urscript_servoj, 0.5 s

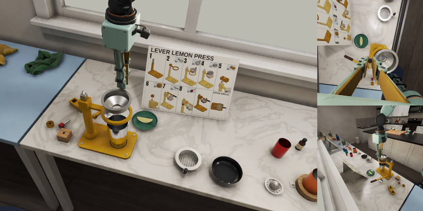R joints 47 35 110 0 36 43, 517 -524 297, 0 1 -100, -100 0 0, 14. Torso joints 255. Base. Camera -138 -768 879, 70 11 -71, 23 -97 8
servoj([0.8232, 0.6055, 1.9133, 0.0043, 0.6290, 0.7485])
rq_move(234)
set_torso([0.255])
set_base([0.000, 0.000, 0.0000])

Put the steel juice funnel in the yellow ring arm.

servoj([0.8197, 0.6368, 1.9075, -0.0060, 0.6181, 0.7734])
rq_move(255)
set_base([0.000, 0.000, 0.0001])
